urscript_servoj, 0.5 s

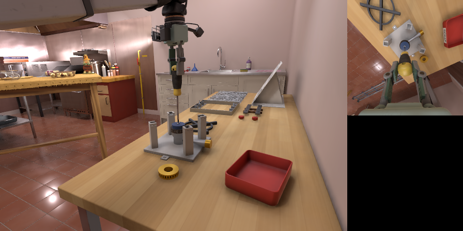R joints 16 102 194 174 0 -102 -164, 825 -229 276, 0 0 -100, -54 -84 0, 32. Torso joints 638. Base. Camera 239 -508 311, 85 44 -28, 44 -90 -4
servoj([0.2861, 1.7844, 0.194, 0.174, -0.0025, -1.7859, -2.8608])
rq_move(169)
set_torso([0.638])
set_base([0.000, 0.000, 0.0000])

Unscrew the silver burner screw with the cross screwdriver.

servoj([0.2868, 1.7901, 0.193, 0.174, -0.0015, -1.7926, -2.3792])
rq_move(254)
